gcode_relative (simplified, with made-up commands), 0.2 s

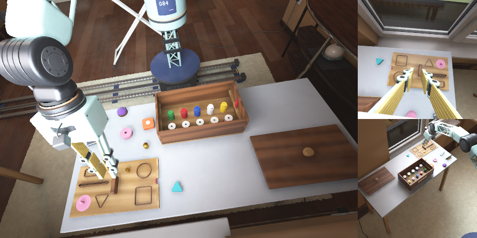R 1173 -281 863, 32 -3 -95, -9 -100 0, 28. Camera 1353 -27 1363, -54 -2 -84, 13 99 -10

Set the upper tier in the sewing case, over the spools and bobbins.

G91 G1 X12.0 Y-11.3 Z-18.3 A0.0 B-1.0 C1.6 S27.8
